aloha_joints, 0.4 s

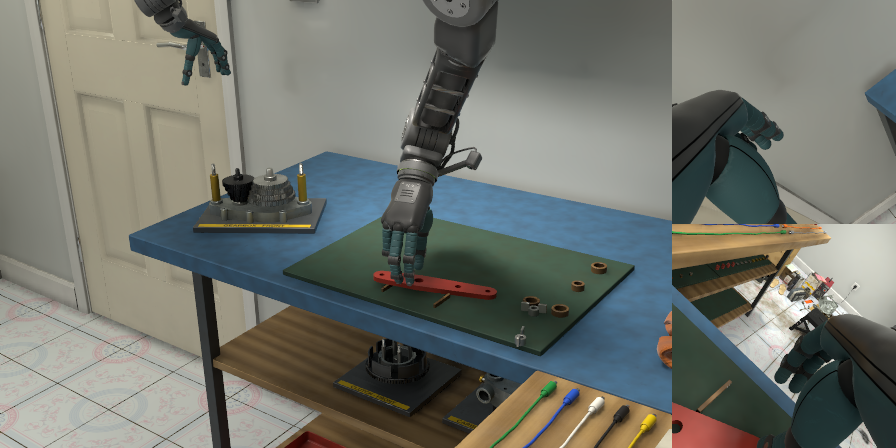R joints 44 55 -109 97 68 -78 -155, 184 -371 859, -7 -3 -100, -87 -49 7, 49, tips 15 15 124, 24 79 125, 6 79 125, -10 40 66. L joints -10 104 -56 120 -26 -29 130, 299 491 1012, 1 0 -100, -99 -17 -1, 96, tips 15 12 123, 21 -106 124, 4 -106 125, -13 -107 122. Torso joints 604. Base. Camera -648 -1366 1473, 53 76 -38, 81 -59 -5
[-0.166, 1.809, -0.980, 2.096, -0.457, -0.510, 2.270, 1.00, 0.015, 0.012, 0.123, 0.021, -0.106, 0.124, 0.004, -0.106, 0.125, -0.013, -0.107, 0.122, 0.770, 0.963, -1.909, 1.686, 1.181, -1.366, -2.697, 0.51, 0.015, 0.015, 0.124, 0.024, 0.079, 0.125, 0.006, 0.079, 0.125, -0.010, 0.040, 0.066, 0.604, 0.000, 0.000, 0.000]

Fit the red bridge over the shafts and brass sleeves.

[-0.166, 1.809, -0.981, 2.096, -0.457, -0.510, 2.270, 1.00, 0.015, 0.012, 0.123, 0.021, -0.106, 0.124, 0.004, -0.106, 0.125, -0.013, -0.107, 0.122, 0.771, 0.898, -1.890, 1.578, 1.183, -1.326, -2.817, 0.51, 0.015, 0.015, 0.125, 0.023, 0.079, 0.125, 0.006, 0.079, 0.125, -0.010, 0.040, 0.065, 0.604, 0.000, 0.000, 0.000]
